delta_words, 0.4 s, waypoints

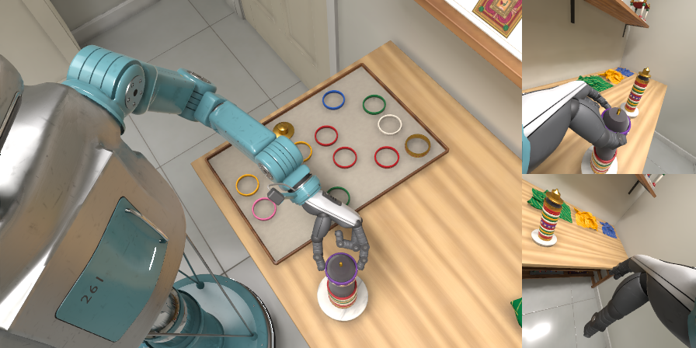R -98 814 -210, 0 100 0, 97 0 -24, 96, tips 15 -12 123, 21 106 124, 4 106 125. L 9 902 284, -2 60 -80, -100 0 3, 37, tips 14 -11 125, 15 -80 125, 6 -45 65. Base. Camera 1119, -14 87 47, 99 15 0

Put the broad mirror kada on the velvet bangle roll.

L down 68 tipaway 0 close 15t500494500i501506499m500500500
